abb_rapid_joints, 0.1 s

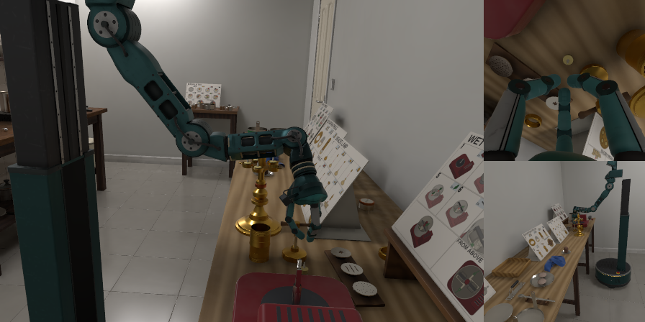R joints -2 31 67 -39 -79 -109, 598 -51 111, 9 -3 -100, -40 91 -6, 12, tips 0 -15 153, 12 7 152, -12 7 152. Torso joints 774. Base. Camera 521 -920 535, -11 96 -26, 99 13 4
MoveAbsJ [-2.5,31.0,67.3,-39.4,-78.9,-108.8], vmax, fine, tool0;
g_MoveTo 11.7;
Set_thumb [0.0,-14.9,152.5];
Set_index [11.8,6.8,152.1];
Set_middle [-12.1,7.0,152.2];
Set_torso [773.7];
Set_base [0.0,0.0,0.0];

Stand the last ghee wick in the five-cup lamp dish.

MoveAbsJ [-2.4,31.0,67.0,-39.5,-78.7,-108.6], vmax, fine, tool0;
g_MoveTo 13.0;
Set_thumb [0.0,-16.4,152.5];
Set_index [14.0,7.7,152.2];
Set_middle [-13.4,8.2,152.2];
